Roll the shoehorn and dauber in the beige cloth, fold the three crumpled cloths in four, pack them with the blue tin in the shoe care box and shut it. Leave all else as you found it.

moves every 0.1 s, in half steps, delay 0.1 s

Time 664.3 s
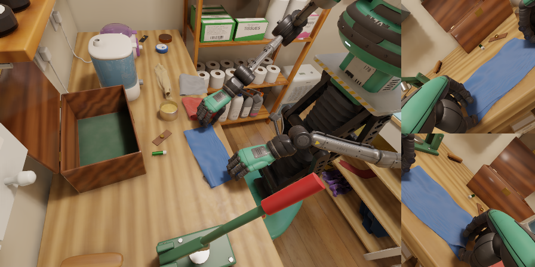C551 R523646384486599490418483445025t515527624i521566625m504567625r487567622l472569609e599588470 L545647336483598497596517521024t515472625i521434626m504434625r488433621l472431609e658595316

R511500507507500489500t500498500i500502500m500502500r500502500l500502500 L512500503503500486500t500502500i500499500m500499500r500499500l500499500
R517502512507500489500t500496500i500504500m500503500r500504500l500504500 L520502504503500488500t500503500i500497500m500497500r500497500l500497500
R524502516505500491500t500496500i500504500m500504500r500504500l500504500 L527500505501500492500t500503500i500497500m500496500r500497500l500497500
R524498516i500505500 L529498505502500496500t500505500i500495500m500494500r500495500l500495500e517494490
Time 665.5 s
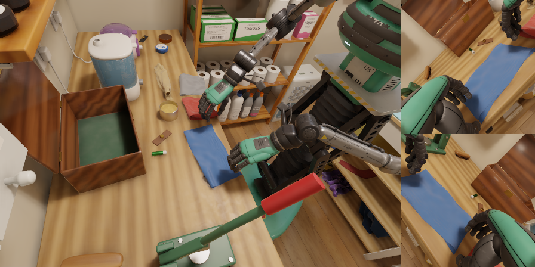C551 R525634385497600498421496438046t514517624i521577625m504577625r487577622l472579609e590584472 L546635338495600500600505500045t515483625i521423626m504423625r488422622l472421609e650592304

R480470482500492498500 L472472501502528498500
L484486500
L496496500500504500500
hold
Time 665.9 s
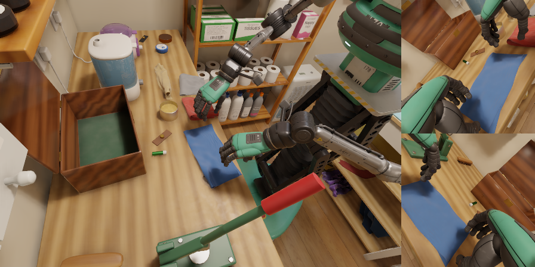C551 R521630381498600498424497435046t514517624i521577625m504577625r487577622l472579609e586583470 L541631338497600501599503484045t515483625i521423626m504423625r488422622l472421609e644591300

hold
R502492518498498502500 L493502507500512500500t500502500i500498500m500498500r500498500l500498500
R505484534498496504500 L485504513500526500500t500508500i500493500m500493500r500493500l501493500
R506480546496496504500 L480504518500532500500t500513500i500487500m500487500r500487500l501490500
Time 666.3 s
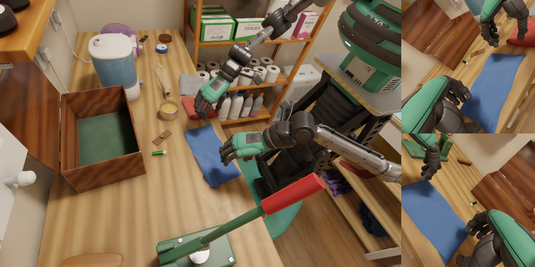C551 R522629384497600497425496434046t514517624i521577625m504577625r487577622l472579609e587581474 L540631338496600500598504479047t515484625i521422626m504422625r488421622l472419609e642590298

R508482545496496502500 L480504518500532500500t500515500i500485500m500485500r500485500l501489498
R506482546496496502500 L480504518498532500500l500493498
R508482545496496504500 L482504518498534500500l499494498
R508482545 L482504518500534500500
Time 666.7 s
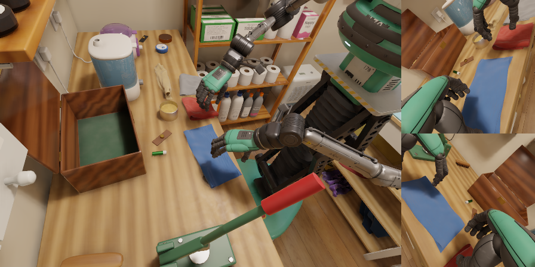C551 R523625393494600495427492432046t514517624i521577625m504577625r487577622l472579609e590575484 L536632342497600500590503457078t515500625i521406626m504406625r487406622l473407608e635588295

R508482543498498502500 L481504516500532500500
R503488528498498502500 L482504518500532500500
L480504518500532500500t500504500i500496500m500496500r500496500l500497499
L480512520500534500500t500505500i500495500m500495500r500495500l500496498
